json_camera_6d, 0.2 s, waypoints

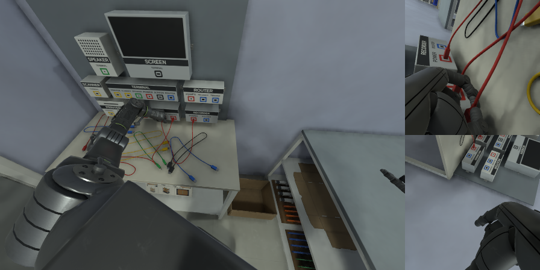R 536 122 349, 52 -29 80, -82 -44 37, 61, tips 13 -11 103, 13 89 104, 5 37 63, -9 34 56, -18 33 50. L -248 -89 850, 4 20 98, -100 -7 5, 0, tips 19 -32 88, 20 -44 92, 6 -38 53, -8 -36 48, -18 -35 43. Base. Head 30 50. Camera 1498, 0 -65 -76
{"right": {"position": [0.536, 0.122, 0.349], "rotation": [-0.243, 0.849, 0.469, -0.819, -0.438, 0.369], "gripper": 0.061, "thumb": [0.013, -0.011, 0.103], "index": [0.013, 0.089, 0.104], "middle": [0.005, 0.037, 0.063], "ring": [-0.009, 0.034, 0.056], "little": [-0.018, 0.033, 0.050]}, "left": {"position": [-0.248, -0.089, 0.850], "rotation": [-0.079, 0.978, -0.192, -0.996, -0.070, 0.054], "gripper": 0.000, "thumb": [0.019, -0.032, 0.088], "index": [0.020, -0.044, 0.092], "middle": [0.006, -0.038, 0.053], "ring": [-0.008, -0.036, 0.048], "little": [-0.018, -0.035, 0.043]}, "base": [0.000, 0.000, 0.000], "head": [0.524, 0.867]}

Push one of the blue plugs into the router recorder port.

{"right": {"position": [0.537, 0.122, 0.349], "rotation": [-0.246, 0.851, 0.464, -0.820, -0.438, 0.369], "gripper": 0.061, "thumb": [0.013, -0.010, 0.103], "index": [0.014, 0.089, 0.104], "middle": [0.005, 0.036, 0.063], "ring": [-0.009, 0.034, 0.056], "little": [-0.018, 0.033, 0.050]}, "left": {"position": [-0.248, -0.089, 0.849], "rotation": [-0.090, 0.979, -0.183, -0.995, -0.080, 0.062], "gripper": 0.000, "thumb": [0.015, -0.036, 0.087], "index": [0.017, -0.037, 0.088], "middle": [0.006, -0.037, 0.054], "ring": [-0.008, -0.036, 0.047], "little": [-0.018, -0.035, 0.043]}, "base": [0.000, 0.000, 0.000], "head": [0.524, 0.867]}
